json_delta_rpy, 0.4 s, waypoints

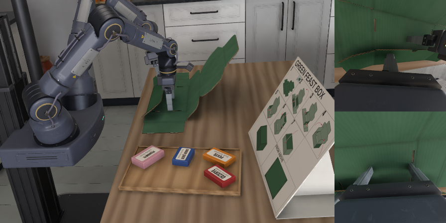R 460 78 15, 1 0 -100, 0 -100 0, 100. L 407 215 51, 17 -34 -92, -2 -94 34, 0. Base. Camera 615 -1375 699, -11 89 -45, 99 8 -8

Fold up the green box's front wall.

{"right": {"position": {"x": -1.9, "y": -0.7, "z": -9.1}, "rotation": {"roll": -0.1, "pitch": 0.0, "yaw": 0.5}}, "left": {"position": {"x": -21.4, "y": -0.3, "z": 14.4}, "rotation": {"roll": -0.3, "pitch": -0.9, "yaw": 0.3}}, "base": {"forward": 0.0, "left": 0.2, "turn_left": 0.0}}
